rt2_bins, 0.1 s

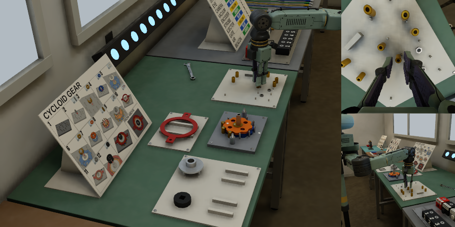R 524 -314 38, 0 0 -100, -56 83 0, 24. Base. Camera 679 1383 912, 10 -85 -52, -99 -8 -6

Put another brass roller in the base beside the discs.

0 128 128 128 128 128 128 204 128 128 128
